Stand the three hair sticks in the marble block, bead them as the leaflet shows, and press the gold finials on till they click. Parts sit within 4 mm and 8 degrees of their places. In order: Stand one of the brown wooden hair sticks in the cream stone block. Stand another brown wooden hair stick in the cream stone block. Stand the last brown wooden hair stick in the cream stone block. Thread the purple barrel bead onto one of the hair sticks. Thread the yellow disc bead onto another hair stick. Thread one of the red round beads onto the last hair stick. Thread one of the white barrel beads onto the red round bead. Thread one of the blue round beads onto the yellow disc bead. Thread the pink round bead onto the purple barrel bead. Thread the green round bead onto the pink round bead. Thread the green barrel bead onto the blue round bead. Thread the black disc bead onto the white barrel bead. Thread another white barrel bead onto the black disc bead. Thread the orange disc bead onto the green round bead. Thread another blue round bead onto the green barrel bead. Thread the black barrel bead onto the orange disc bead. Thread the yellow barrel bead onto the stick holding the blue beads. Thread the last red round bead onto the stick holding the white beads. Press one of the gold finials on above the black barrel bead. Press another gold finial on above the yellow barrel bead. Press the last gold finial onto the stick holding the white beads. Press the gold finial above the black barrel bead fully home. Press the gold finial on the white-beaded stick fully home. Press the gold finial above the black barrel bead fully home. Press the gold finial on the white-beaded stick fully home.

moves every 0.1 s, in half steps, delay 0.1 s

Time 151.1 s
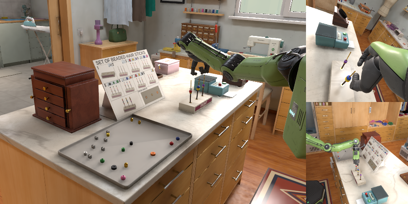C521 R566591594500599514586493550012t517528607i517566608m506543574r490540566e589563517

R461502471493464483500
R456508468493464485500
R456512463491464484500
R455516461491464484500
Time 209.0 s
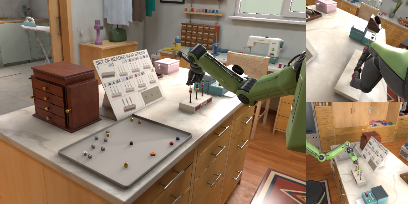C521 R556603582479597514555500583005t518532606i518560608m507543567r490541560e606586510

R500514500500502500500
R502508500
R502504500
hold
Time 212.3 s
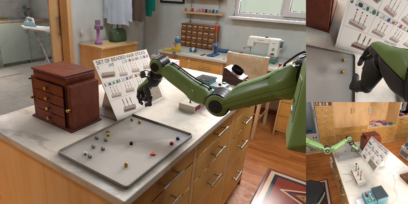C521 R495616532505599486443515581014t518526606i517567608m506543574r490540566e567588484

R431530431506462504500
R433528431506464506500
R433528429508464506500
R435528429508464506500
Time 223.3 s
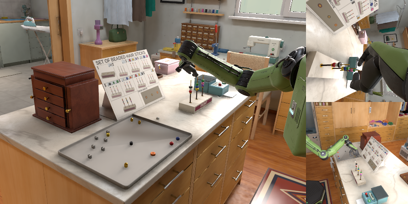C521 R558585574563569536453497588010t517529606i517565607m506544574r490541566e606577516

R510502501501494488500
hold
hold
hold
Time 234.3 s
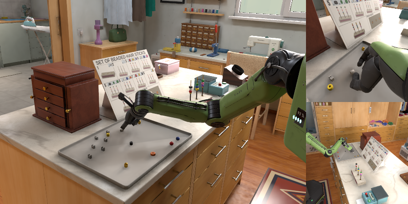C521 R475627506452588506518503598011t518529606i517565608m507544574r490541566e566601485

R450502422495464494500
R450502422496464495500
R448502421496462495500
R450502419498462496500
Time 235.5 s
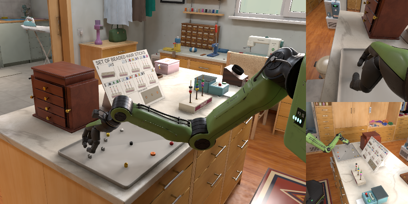C521 R447627455471592473441505580011t518529606i517565608m507544574r490541566e547607455

R461504418506464502500
R464504420506466502500
R472504433505474504500
R481504452503480502500
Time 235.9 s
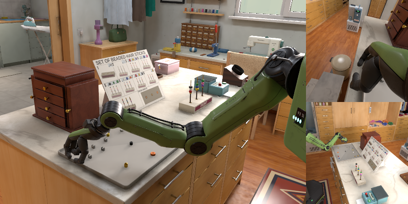C521 R440628439476593470423501564011t518529606i517565608m507544574r490541566e542605445

R490504473
R495504486500496500500
R500504497
hold
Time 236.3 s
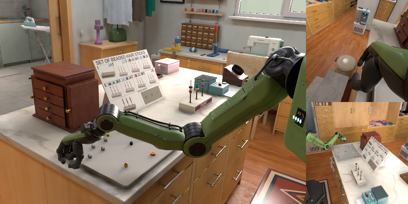C521 R439628435478593470420500560011t518529606i517565608m507544574r490541566e541605442

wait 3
R502502501
hold
hold
R501502498
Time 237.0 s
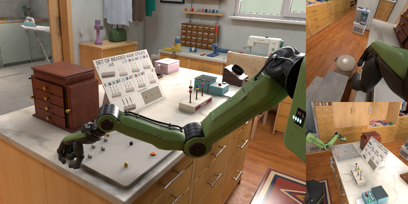C521 R439628436478593470420500560011t518529606i517565608m507544574r490541566e541605443

hold
B500500498
B500500490
B500500475
R500502503 B500500459
B500500445
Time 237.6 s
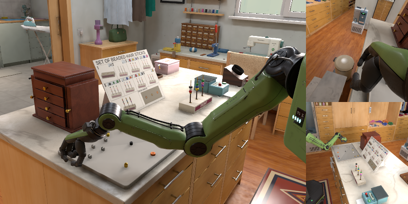C521 R441628444476593471423500564011t518529606i517565608m507544574r490541566e544605448

R501502503 B500500436
B500500429
R500502500500500500500 B500500426
B500500426
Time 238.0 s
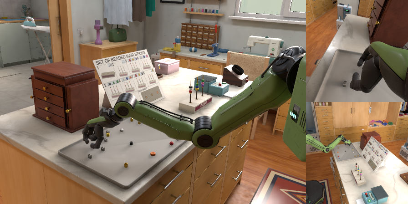C521 R454628478471593476437500577011t518529606i517565608m507544574r490541566e557605462

B500500431
B500500439
B500500450
B500500463
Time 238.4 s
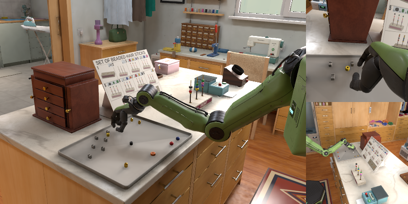C521 R474628509467593482453500588011t518529606i517565608m507544574r490541566e570605473

R498502498 B500500479
hold
R496502497
hold
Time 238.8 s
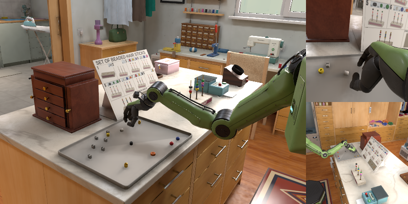C521 R480628516466593484458500591011t518529606i517565608m507544574r490541566e573605475

hold
hold
R489508492500496500500
R478516485500494500500
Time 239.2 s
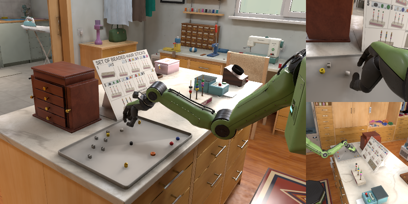C521 R479628516466593484457500590011t518529606i517565608m507544574r490541566e573605474

R474526482500492500500
R476532484500492500500
R485532490
R492526497
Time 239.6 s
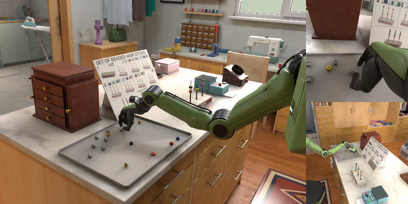C521 R474634512468593482452501588011t518529606i517565608m507544574r490541566e570604472

R498518498502498500500
hold
R500504498500500500500
hold
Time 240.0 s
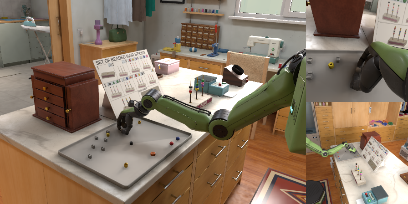C521 R474636512467593482451500587011t518529606i517565608m507544574r490541566e570604472

R500504500t500504500i501496500
Rt500505500i501495500
hold
Ri500495500
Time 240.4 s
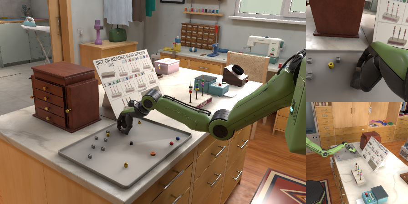C521 R474636512467593482452500587004t518533606i518561608m507544574r490541566e570604472

Ri500495500
Rt499501500
Rt500499500i500500499
Rt500501499i500498499m500500498r500500499
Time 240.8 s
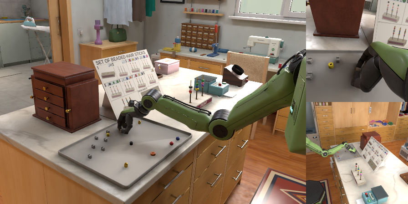C521 R474636512467593482452500587002t518533606i518558608m507544574r490541566e570604472

Rt500502498i500498498m500500497r500500497
Rt500503499i501496499m500500497
Rm500500497r500500497
Rt500501500i500498500m500500497r500500497
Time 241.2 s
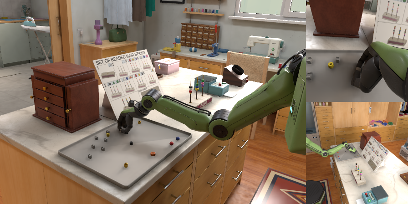C521 R474636512467593482452500587001t518534606i519557607m507544571r490541563e570604472

Rm500500497
R498500500r500501498
R498484500r500501500
R498464500502498500500
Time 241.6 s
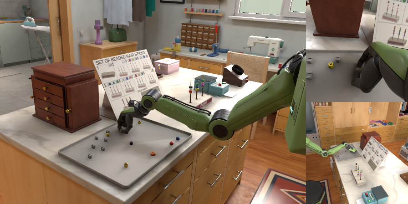C521 R474635512468593482452500587001t518534606i518557608m507544568r490541560e570604472

R500458500512488500500
R500466498521478497500
R502478498525474493500
R502484498525472493500
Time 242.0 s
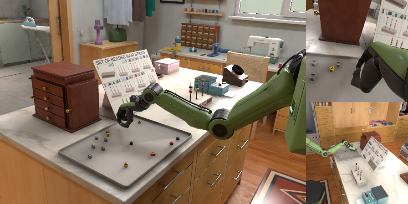C521 R474627512471595489441491580001t518534606i518557608m507544568r490542561e570604472

R504490499527472492500
R505492497527472492500
R507494497527472492500
R507498497527472492500
